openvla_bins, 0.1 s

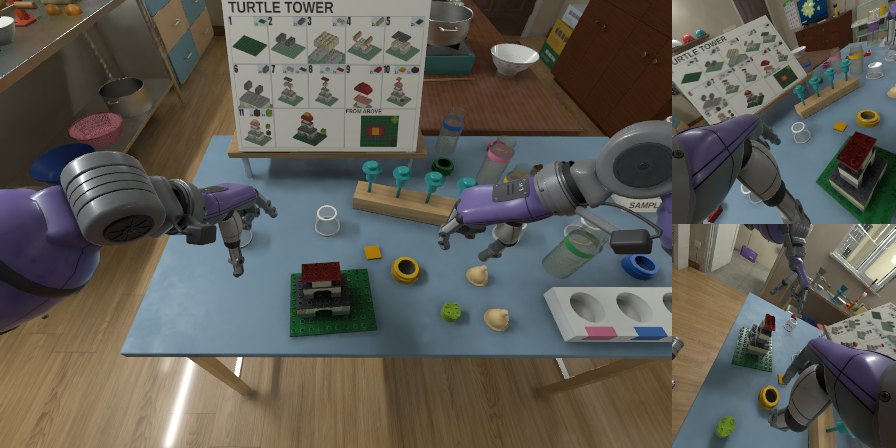R 200 38 461, 0 61 79, -94 -27 21, 26, tips 16 19 124, 15 75 125, 7 43 74, -10 40 66. L -130 24 487, 17 64 75, -33 76 -57, 72, tips 15 13 123, 15 -106 124, 6 -43 74, -10 -40 66. Base. Head 0 52. Camera 1316, 0 -62 -79

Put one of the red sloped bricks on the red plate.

128 128 128 128 128 128 69 128 128 128 128 128 128 128 128 128 128 128 128 128 128 128 128 128 128 191 128 128 128 128 128 128 128 128 128 128 128 128 143 120 128 128 128
